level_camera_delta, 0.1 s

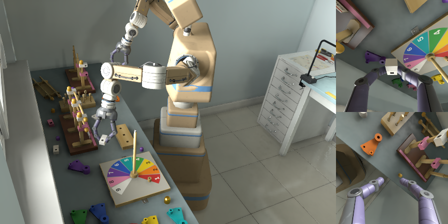R -232 869 1666, -37 93 0, -85 -34 39, 35, tips 0 -27 146, 0 25 146. L -206 914 1035, -11 92 -38, 98 3 -21, 17, tips 0 17 144, 0 -16 145. Base. Camera 1051, 5 58 81, 100 -9 0

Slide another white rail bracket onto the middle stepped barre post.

R500500500500500500499t500500500i500500500 L494472548507514501485t500471485i500544471 B500500500
